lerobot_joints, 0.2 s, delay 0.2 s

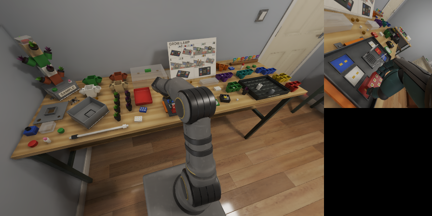R joints 3 26 8 95 -44 68 114, 500 -83 51, 0 0 -100, 0 -100 0, 39, tips 13 14 104, 17 66 105, 3 67 105. Torso joints 453. Base. Camera 16 138 604, 65 -18 -74, -26 -96 0
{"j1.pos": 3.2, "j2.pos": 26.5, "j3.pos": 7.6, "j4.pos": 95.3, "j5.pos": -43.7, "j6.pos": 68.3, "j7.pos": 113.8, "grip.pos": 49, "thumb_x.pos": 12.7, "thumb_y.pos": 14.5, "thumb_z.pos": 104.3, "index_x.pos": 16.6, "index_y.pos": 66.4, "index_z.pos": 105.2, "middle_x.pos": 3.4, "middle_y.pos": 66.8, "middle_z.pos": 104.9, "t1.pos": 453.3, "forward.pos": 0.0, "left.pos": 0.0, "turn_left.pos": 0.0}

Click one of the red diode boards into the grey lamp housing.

{"j1.pos": 2.8, "j2.pos": 28.0, "j3.pos": 7.2, "j4.pos": 96.6, "j5.pos": -44.5, "j6.pos": 66.4, "j7.pos": 115.8, "grip.pos": 30, "thumb_x.pos": 16.7, "thumb_y.pos": 58.6, "thumb_z.pos": 83.3, "index_x.pos": 17.3, "index_y.pos": 34.4, "index_z.pos": 94.1, "middle_x.pos": 3.4, "middle_y.pos": 48.8, "middle_z.pos": 99.9, "t1.pos": 453.3, "forward.pos": 0.0, "left.pos": 0.0, "turn_left.pos": 0.0}
